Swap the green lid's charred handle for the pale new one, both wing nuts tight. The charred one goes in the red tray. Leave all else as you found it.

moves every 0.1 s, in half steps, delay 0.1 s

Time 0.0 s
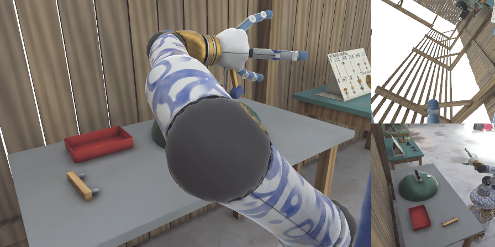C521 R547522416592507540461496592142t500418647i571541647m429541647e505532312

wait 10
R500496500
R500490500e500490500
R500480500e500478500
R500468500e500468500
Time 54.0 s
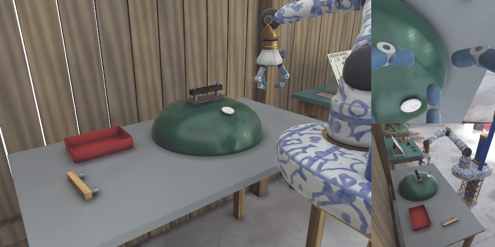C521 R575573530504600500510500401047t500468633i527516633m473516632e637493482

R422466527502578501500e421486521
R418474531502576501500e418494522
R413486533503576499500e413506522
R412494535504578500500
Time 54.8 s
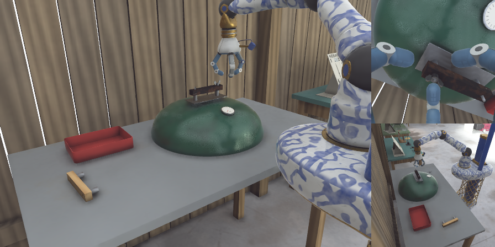C521 R539564543504600499412503453047t500468633i527516633m473516632e599494491

R461510517503552499500
R472506511502532501500
R488504507
R496502503502504501500
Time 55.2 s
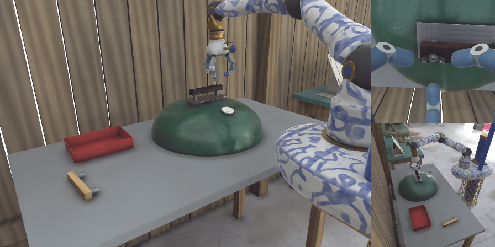C521 R530566547504600499400504493047t500468633i527516633m473516632e587499491

hold
hold
hold
hold
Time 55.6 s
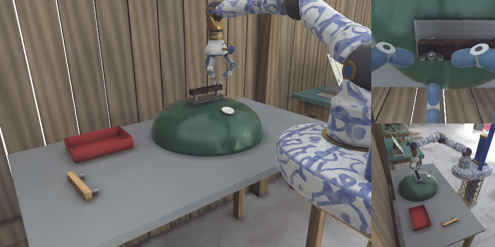C521 R529566547504600500400504494047t500468633i527516633m473516632e586499491

hold
R502498501
hold
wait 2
R502510501t500505500i495497500m504497500
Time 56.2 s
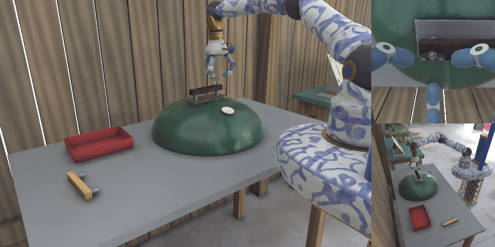C521 R529566547504600500400504494047t500468633i527516633m473516632e586499491

R503520499t500510500i490494500m509494500
R503526499t500510500i490494500m510494500
R502528501t500511500i489494500m510494500
R502524501t500509500i495497500m504498500
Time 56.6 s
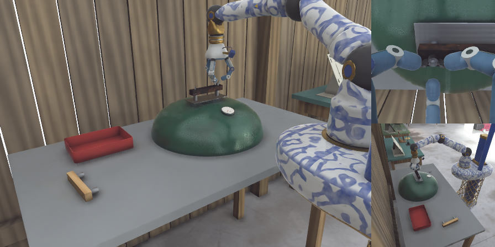C521 R530571547504600500400504494027t500478633i518511633m481511632e587500492

R500516500i496497500m504498500
R501510498500502500500t500501500m504498500
R501506498t500498499i498499499m501499499
R501504498500500500500t500501498i495497497m504497497
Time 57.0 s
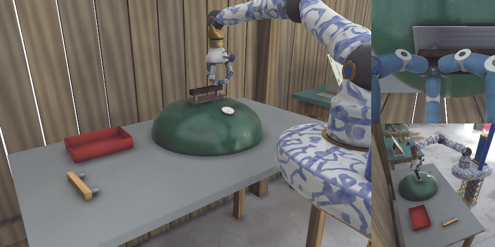C521 R530574547504600500400504495015t500484633i513507633m486508633e588501493

R501500498500496500500m503498498
R500498500500494500500t500503499i495498498m504498498
R500498500500490500500i496498498m505498498
R500500500500474500500t500500501i498499499m502499499
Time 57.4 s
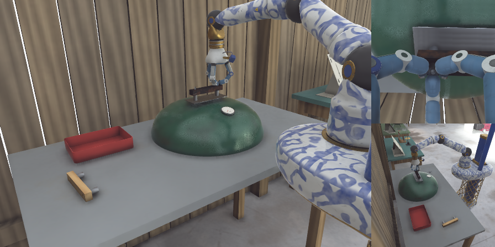C521 R530574547504600500400504492011t500486631i511505631m487507631e588501493

R500500500498454499500t500501500i497499499m503499499
R502500501497426501500i497499498
R502500501497402501500m504499498e513518511
R502500501497392501500t500502499i497498498m504498498
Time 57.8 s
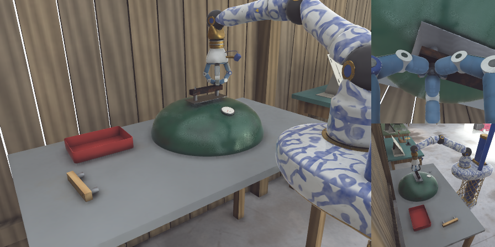C521 R530574547504600500413503450011t500486631i510506631m487507632e588502493

R502500501498392499500i497498498
R500500500498392499500m505498497
R499500502496390500500
R499500502497390501500t500501499m504499498
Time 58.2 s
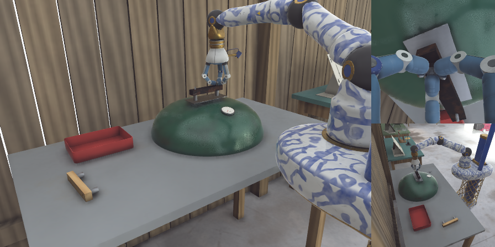C521 R530574547504600500478501402010t500486631i509505631m487506632e590505495

R500500500497392501500i498499499
R500500500498392499500i498500499
R497502501498392499500
R498502499497390501500
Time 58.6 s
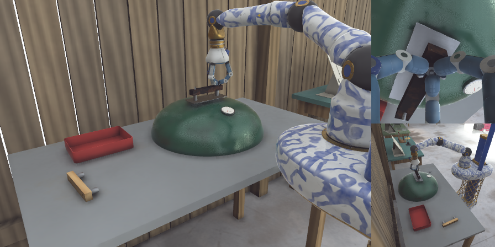C521 R530574548504600500556498417010t500485631i509505631m487506631e591508496

R498502499497390501500
R498500499497392501500t500502499i497499498m504498498
R499500497497390501500
R499502497497390501500
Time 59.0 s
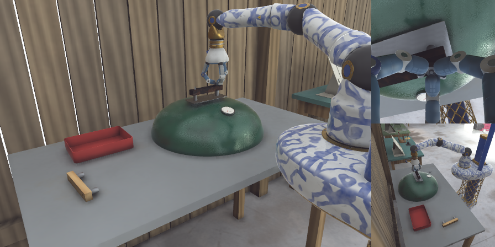C521 R530574548503600500599497486010t500485631i509504631m488506631e591510497

R499502497498390499500e502516505
R500500496498392499500m504498498
R502500496496392500500
R502502496496392500500
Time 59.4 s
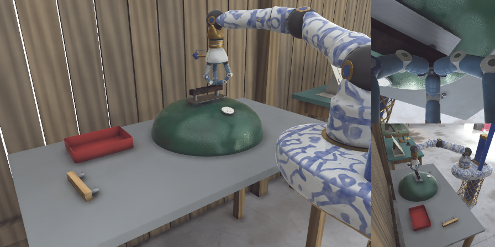C521 R529574548503600500583497555010t500486631i510504631m488507631e592513498

R502502496497392501500
R502500496497392501500
R504500497498390499500
R504502497498390499500
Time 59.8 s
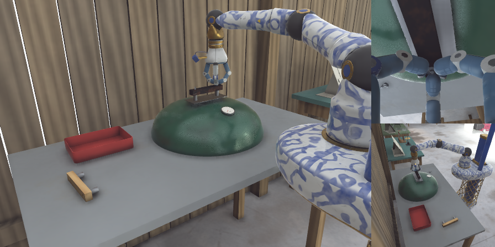C521 R529574547503600500506500600010t500486631i510504630m488507631e592515498

R505502498496400500500i497500499m503498498
R505502498497438501500
R504502500500478500500
Ri497499499
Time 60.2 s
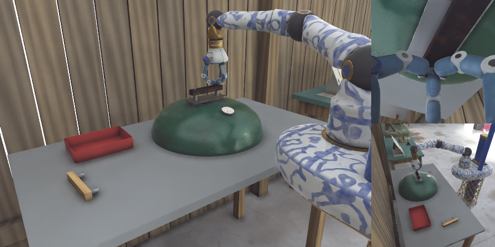C521 R529574547503600500451502587010t500486631i510505630m488507631e592516499

hold
hold
R506500501500504500500t500498500i501501500m500500499
R505500503500506500500t500492501i508505501m494503500
R505500503500508500500t500488502i512508502m490505501
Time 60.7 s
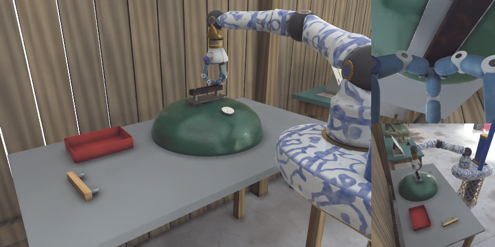C521 R529574547503600500450502587011t500485631i511506631m488508631e593516499

R504500502500508500500t500488503i512508502m490505502
R500498500500508500500t500493500i508505501
R500498500501510498500t500498500
R500498500501526498500i501500500
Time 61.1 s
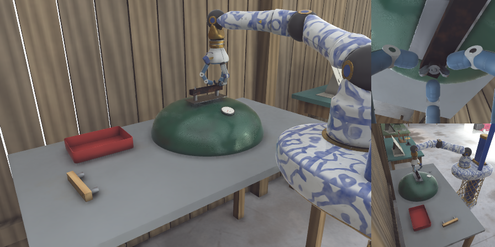C521 R530574547504600500455502589037t500473633i523513632m478513633e593516499

R500500500500548500500t500501500e503504499
R500500500502576501500
R500500500503600499500
R501498498503610499500
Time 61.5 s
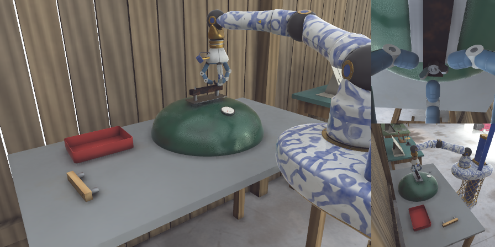C521 R530574547504600500499500600037t500474633i523513632m477513633e592515499

R501500498503610499500
R502500501504610500500
R500500500504612500500e503496499
R500498500503612499500
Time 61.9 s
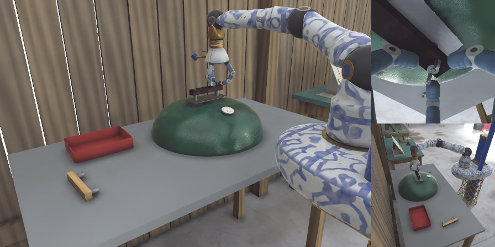C521 R530574547504600500573497568037t500474633i523513632m477513633e592513498

R500500500502610501500
R500500500504612500500
R500498500504612500500
R498498499503610499500
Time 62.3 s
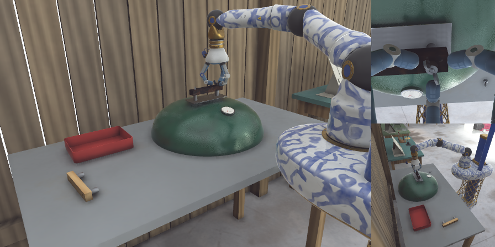C521 R530574547504600500599496489037t500474633i523513632m477513633e592511497

R500500500503610499500
R500500500504610500500
R501498498504610502500e500490500
R501500498502612501500
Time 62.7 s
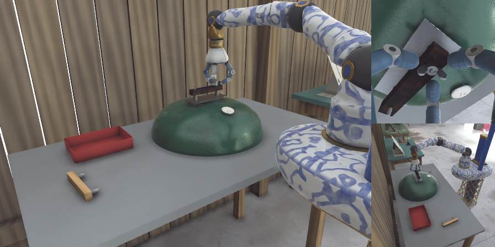C521 R530574547504600500559498419037t500474633i523513632m477513633e591508496

R500500500503612499500
R498498499503612499500
R498498499503610499500
R500500500503610499500
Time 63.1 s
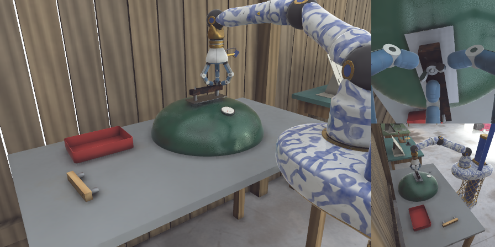C521 R530574547504600500478501402037t500474633i523513632m477513633e590506495

R500500500503610499500
R500500500503612499500e495494496
R500498500504612502500
R500500500504610502500
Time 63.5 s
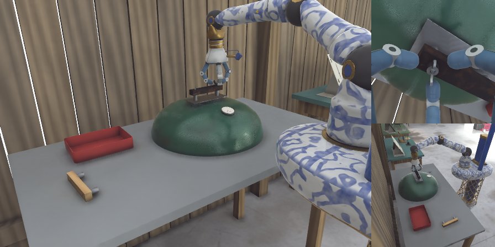C521 R530574547504600500412504452037t500474633i523513632m477513633e588504494

R503500499503602499500
R500500500500564500500
R500498500500522500500
hold
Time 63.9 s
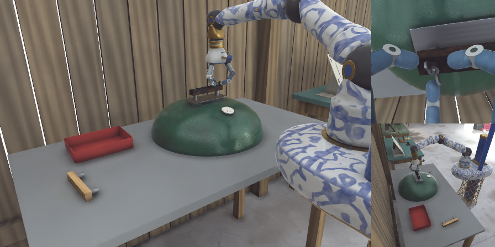C521 R530574547504600500401504510037t500474633i523513632m477513633e587501493

hold
R499500502t500503500i498499500m503499500
R499502502500498500500t500508500i493496500m508496500
R498502499500494500500t500512500i490494500m510494500
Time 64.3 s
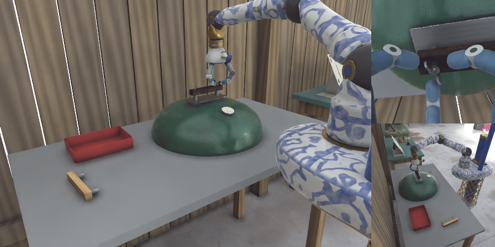C521 R530574547504600500401504510036t500474633i523513632m477513633e587501493

R500500500500492500500t500500499i498499499m502499499
R500498500500494500500t500502498i496498497m504497497
R500498500500492500500t500503497i494497496m506497495
R500500500498474499500t500506498m507496496
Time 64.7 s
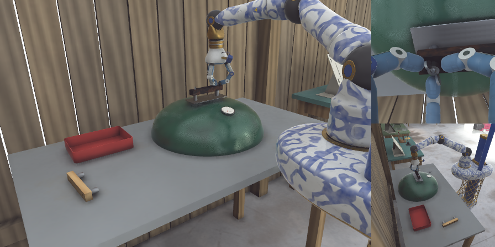C521 R530574547504600500400504505022t500480632i517509631m484509632e587501493

R500500500497452501500i495497498
R498500499497424501500t500502500m505498499
R499500497497400501500t500500501i499500501m503500500
R499500497497390501500t500500501
